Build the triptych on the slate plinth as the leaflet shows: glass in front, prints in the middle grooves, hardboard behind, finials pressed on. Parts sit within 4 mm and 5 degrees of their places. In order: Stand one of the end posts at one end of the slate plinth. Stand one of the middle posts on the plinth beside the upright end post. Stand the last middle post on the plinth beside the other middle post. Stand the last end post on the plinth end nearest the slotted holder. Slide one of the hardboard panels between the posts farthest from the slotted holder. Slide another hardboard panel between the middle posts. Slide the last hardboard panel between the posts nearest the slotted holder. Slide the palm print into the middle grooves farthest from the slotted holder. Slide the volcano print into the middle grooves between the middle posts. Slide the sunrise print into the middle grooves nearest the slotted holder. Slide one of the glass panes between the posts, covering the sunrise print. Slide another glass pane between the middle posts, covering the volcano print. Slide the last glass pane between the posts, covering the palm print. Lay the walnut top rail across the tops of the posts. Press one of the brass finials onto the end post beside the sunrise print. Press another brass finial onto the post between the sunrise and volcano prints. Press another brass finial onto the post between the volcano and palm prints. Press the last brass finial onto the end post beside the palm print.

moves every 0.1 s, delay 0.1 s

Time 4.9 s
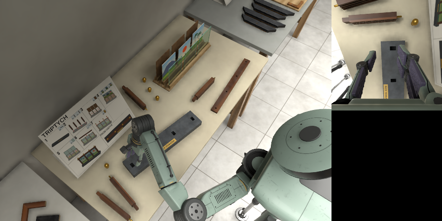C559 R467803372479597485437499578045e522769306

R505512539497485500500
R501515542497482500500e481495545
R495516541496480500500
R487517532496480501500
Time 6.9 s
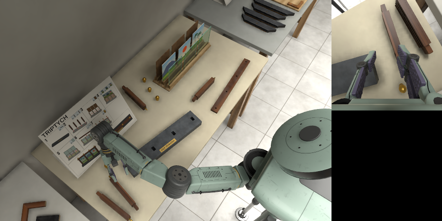C559 R450818357523589460410503456045e512767333

R503499471497482500500e504494494
R502498478498486500500e503496496
R501499484498491500500e502497498
R501500493499496500500
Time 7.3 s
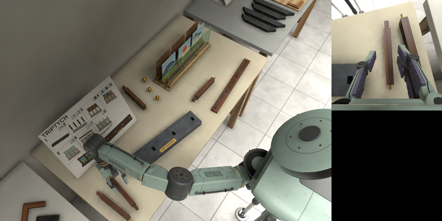C559 R451818346533587463424501435045e513765330

R500500498
hold
hold
R501506500
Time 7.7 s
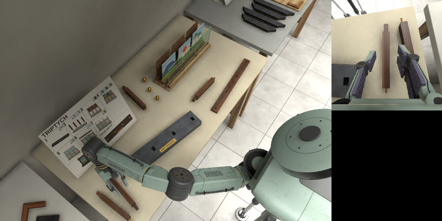C559 R451818344534587464427500432045e513764330

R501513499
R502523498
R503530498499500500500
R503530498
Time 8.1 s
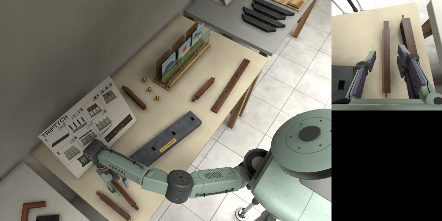C559 R452824343534587464426500432045e513766328

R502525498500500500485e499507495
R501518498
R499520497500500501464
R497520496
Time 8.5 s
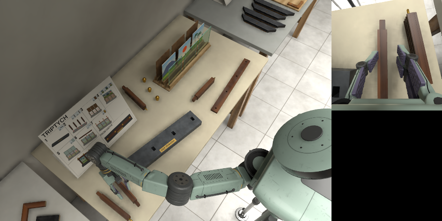C559 R454829344535586464426502432041e513769327

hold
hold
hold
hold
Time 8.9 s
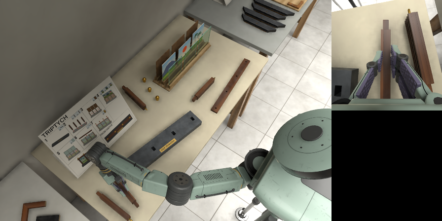C559 R454829344536586465426503432016e512769327

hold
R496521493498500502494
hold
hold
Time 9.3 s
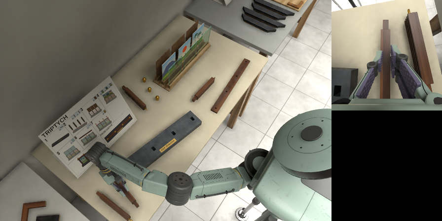C559 R454829344536586464426502432015e512769327

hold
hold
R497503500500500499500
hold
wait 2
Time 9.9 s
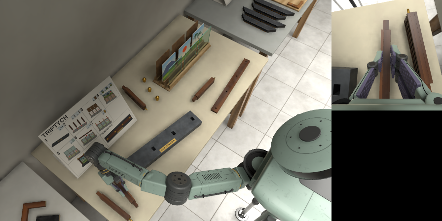C559 R453829344537586465427504432015e512770328

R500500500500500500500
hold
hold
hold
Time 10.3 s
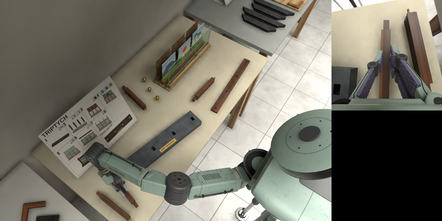C559 R453829344537586465427504432014e512770328

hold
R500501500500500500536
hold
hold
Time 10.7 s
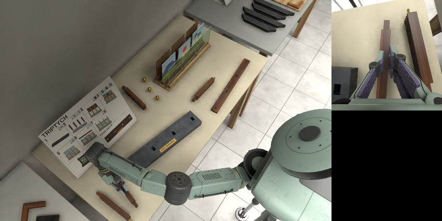C559 R453829344537586464427503432009e512769328

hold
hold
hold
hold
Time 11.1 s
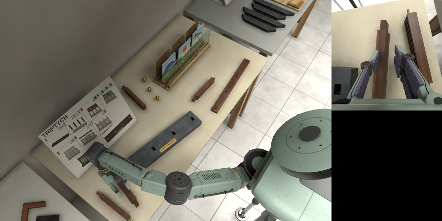C559 R453829344537586465427503432037e512769328

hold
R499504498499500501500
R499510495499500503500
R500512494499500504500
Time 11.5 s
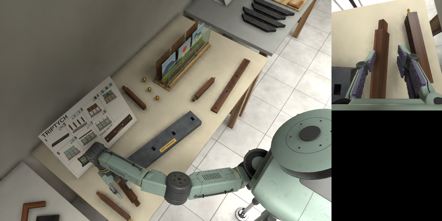C559 R453829344537586464427503432046e512769328

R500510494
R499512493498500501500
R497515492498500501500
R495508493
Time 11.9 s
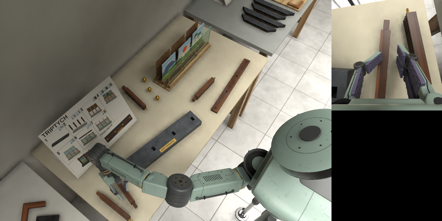C559 R453830343534587464427500432042e513769325

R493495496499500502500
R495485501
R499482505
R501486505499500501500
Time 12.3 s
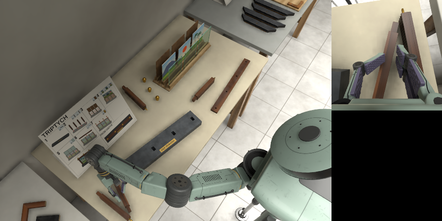C559 R451829341533587463427499432041e513769326

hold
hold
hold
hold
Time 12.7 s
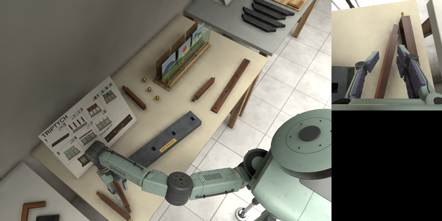C559 R451826342532587462427497432044e513768327

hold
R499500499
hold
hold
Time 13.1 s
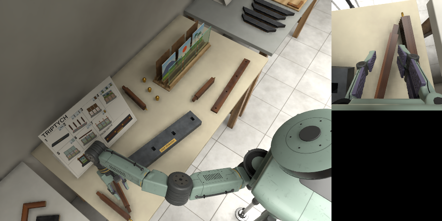C559 R451826342532587462427497432045e513768327

hold
R499499501500502500500
R498497502500505500500
R497495504501508499500e501494505
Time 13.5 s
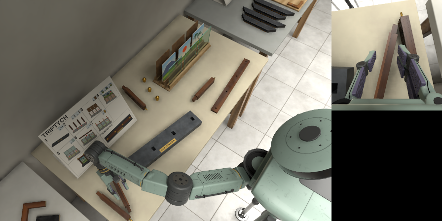C559 R451825342532587462426497433045e513768327

R496493504501510499500
R495491505500512499500
R495491505500512499500
R497493504500509499500
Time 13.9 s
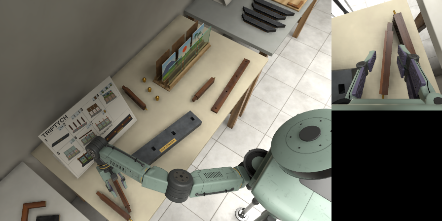C559 R449822344527587458416499445045e513765329

R498495502500506499500
hold
hold
hold
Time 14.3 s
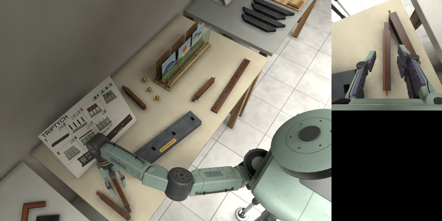C559 R448821345525586456413500451045e513764330

R500505500
R500511499
R501520498
R501525497
R501525497501499500500e500508494
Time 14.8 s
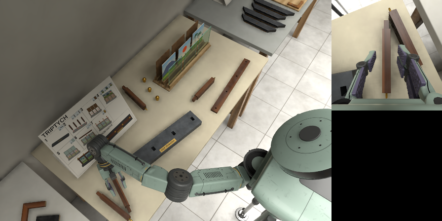C559 R448825345525586456413500451045e513766329

R501521498501499501485
R501515498
R501509499
hold
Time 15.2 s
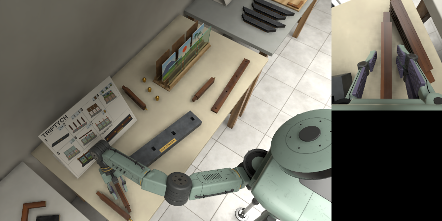C559 R449834344524587457413500451039e512769327

R500501500
hold
R500500500500500500480
hold
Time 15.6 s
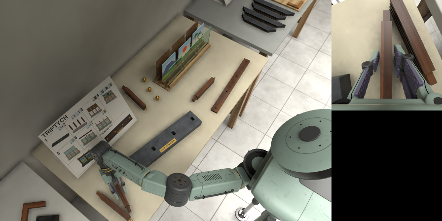C559 R449835344524587457413500450030e512770326

hold
hold
hold
hold
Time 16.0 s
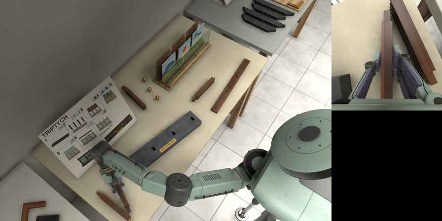C559 R449835344524587457413500450021e512770326

hold
hold
R500494500
R499488501
R499480502503500502500
